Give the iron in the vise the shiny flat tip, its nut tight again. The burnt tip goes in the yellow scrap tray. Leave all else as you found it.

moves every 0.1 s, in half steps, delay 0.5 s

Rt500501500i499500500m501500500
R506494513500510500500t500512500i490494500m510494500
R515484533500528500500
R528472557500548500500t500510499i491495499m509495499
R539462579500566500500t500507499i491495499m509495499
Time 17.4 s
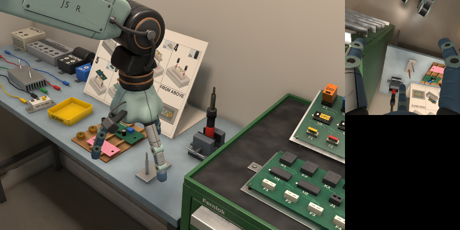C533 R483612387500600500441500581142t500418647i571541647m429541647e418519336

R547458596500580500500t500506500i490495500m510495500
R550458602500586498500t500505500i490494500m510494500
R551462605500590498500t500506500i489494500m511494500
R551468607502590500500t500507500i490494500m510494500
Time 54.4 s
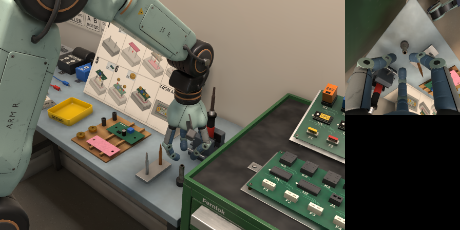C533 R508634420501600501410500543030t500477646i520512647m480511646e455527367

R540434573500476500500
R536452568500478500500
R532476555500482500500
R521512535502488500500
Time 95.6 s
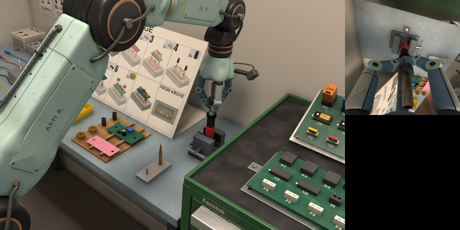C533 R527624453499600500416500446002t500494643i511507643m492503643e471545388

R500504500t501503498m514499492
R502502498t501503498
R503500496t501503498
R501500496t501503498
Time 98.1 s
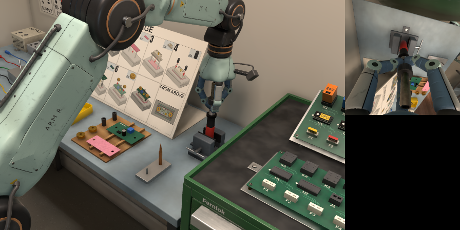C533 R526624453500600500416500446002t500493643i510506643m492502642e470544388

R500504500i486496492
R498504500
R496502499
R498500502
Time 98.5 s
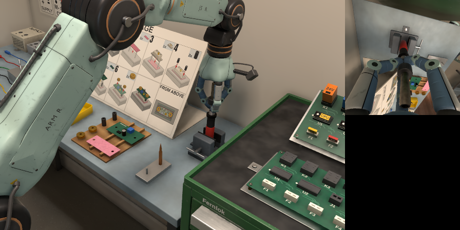C533 R526624453499600500416500446002t500493643i511505643m492502642e470544388

hold
Ri484496492
R500502500
R500504500i485496492
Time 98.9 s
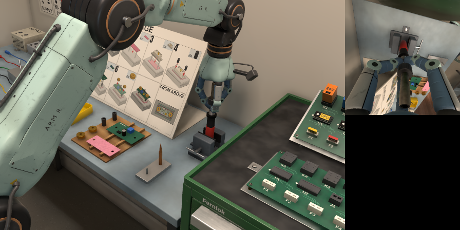C533 R526624453500600500416500446002t500493643i511505643m492502642e470544388

R498504500
R496504499
R495500503i485496493
R500500502
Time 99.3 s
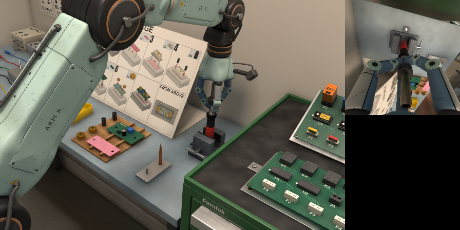C533 R526624453500600500416500446002t500493643i511506643m492502642e470545388

hold
R500504500
hold
hold
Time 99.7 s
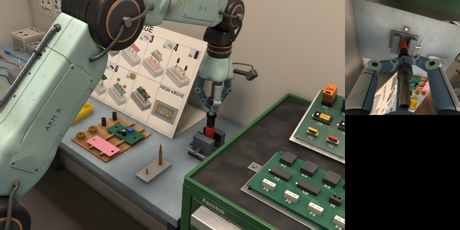C533 R526624453500600500416500446002t500493643i511505643m492502642e470544388

Ri485496492
R500500500t500503498i487496493m511497493
Rt500502499i493498497m506500497
R500502500t500499500i501500500m500501500
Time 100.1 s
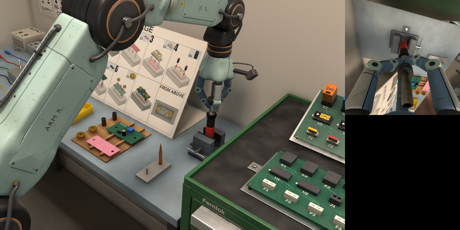C533 R526624453500600500416500446002t500493643i511506644m493502642e470545388

Rt500497500i502501500m498502500
R498502500500498500500t500495500i504502500m497503500
Rt500485502i511507501m488508502
R498500498t500485502i512508502m486510503
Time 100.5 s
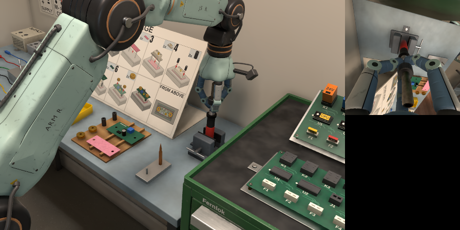C533 R526624453499600500416500446003t500493643i511506644m492502642e470545388

R500502498t500488502i506505502m490507503
R500502498
R498504498500498500500i500500501
Rt500499501m499501501
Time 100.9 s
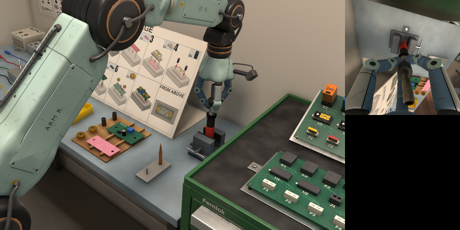C533 R526625453499600500416500446011t500489643i515507644m489504642e470545388

R500502498
hold
R500502500
hold
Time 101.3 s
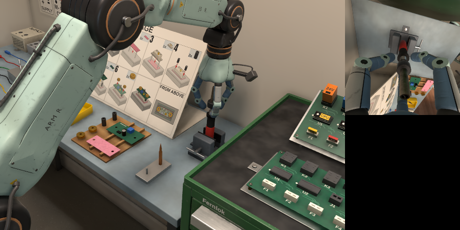C533 R526625452499600500416500445036t500474646i523514646m478512646e470544388

hold
R500488500502500500500
R498478500504500503500
R498476498504500503500
R500480498504500503500
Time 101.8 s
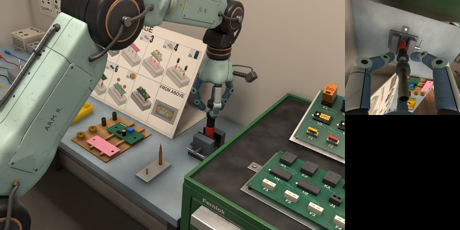C533 R526625452499600500417500445038t500473647i523514647m477513646e470544388

R502488500
hold
hold
hold
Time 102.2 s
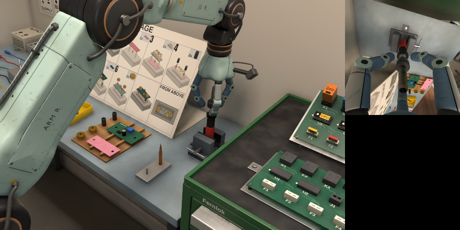C533 R525622452498600502417500445038t500473647i523514647m477513646e470543387

Rt500505500i496498500m504498500
hold
Rt500505500i496497500m504498500
R500500500500498500500t500505500i496497500m504498500
Rt500505500i496497500m504498500
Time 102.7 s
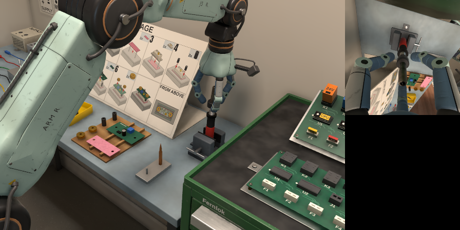C533 R526620452498600503417500445038t500473647i523514647m477513646e470543386

Rt500505500i495498500m504498500
Rt500501500i495498500m504498500
Rt500504498i495497498m504498498
Rt500510495i489493493m511493493
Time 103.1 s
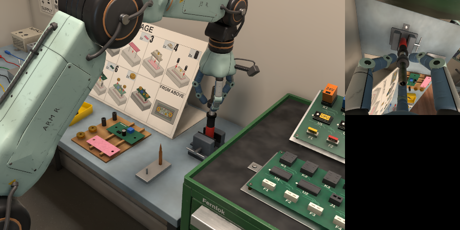C533 R526620452498600503417500445028t500479647i519511647m481511647e470543386

R500500500500498500500t500515492i482490489m518490489
Rt500516492i481489488m518490489
Rt500515493m518491490
Ri482489489
hold
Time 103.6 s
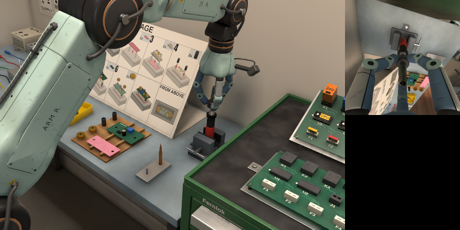C533 R526620452498600503417500444022t500482647i516509648m483509647e470543386

hold
R498500500498500498500
hold
R498498500496500497500
R500498500496500497500
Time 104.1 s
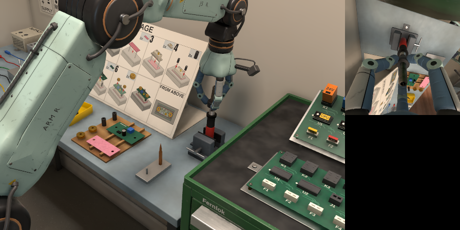C533 R526620452498600503418500443019t500484646i516509646m485509646e470543386

R500502500498500498500
hold
R500504500
R500504500
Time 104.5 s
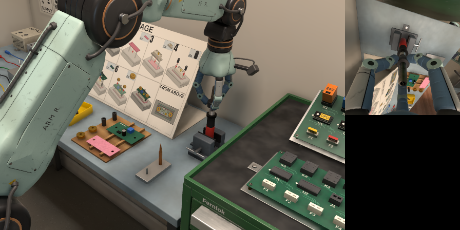C533 R526620452499600502418500443019t500484646i516509646m485508646e469543386

R500500500
hold
hold
hold
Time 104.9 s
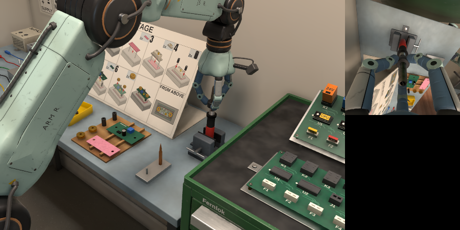C533 R526620452500600501418501443019t500484646i516509646m485508646e469543387

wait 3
R500500500500500498500
R498498502
R498498502499500496500
R498498502499500496500i481489489m517492491
R498500500
R500502500
R500500500
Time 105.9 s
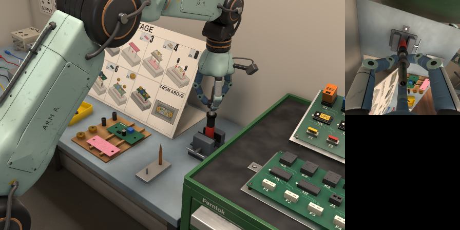C533 R526621452501600501418501443019t500484646i516509646m485508646e469543387

hold
hold
hold
hold
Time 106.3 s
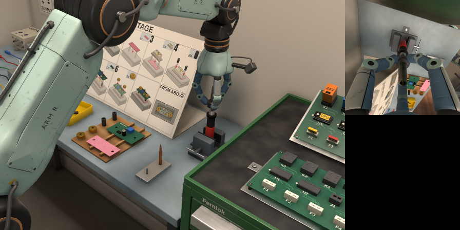C533 R526620452503600500418503443019t500484646i516508646m485509646e468542387

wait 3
R498502500
R498504500
R500506500
R500506500
R500506500
R500508500
R500510500
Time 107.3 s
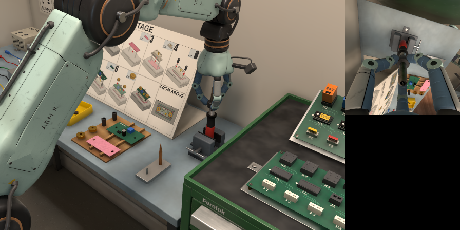C533 R525621452503600500418503443019t500483646i516508646m485509646e468542387

R500510500
R500510500
R500510500
R500512500
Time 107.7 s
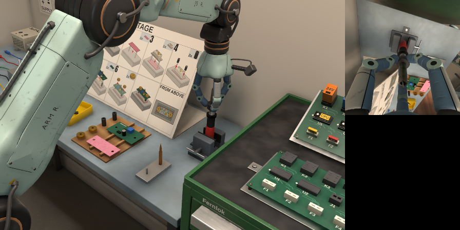C533 R526622452503600500418503443019t500484646i516509646m485509646e468542387

R500508500
R498506500
hold
R500500500
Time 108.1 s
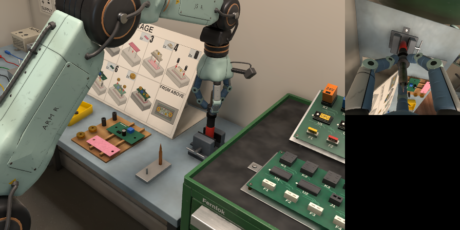C533 R526624452503600500418503443019t500484646i516509646m485509646e469543387

R500500500500500500500i481489488m516492492
hold
hold
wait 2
R498500500499510504500
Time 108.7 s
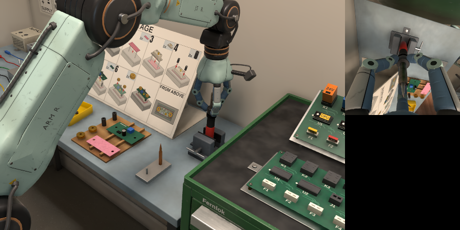C533 R526625452503600500418503443019t500484646i516509646m485509646e469543387

R500502500499522506500
R500502500499540504500
R500500500500560502500
R498502500500580500500
R498502500500594500500
R498502500500600500500
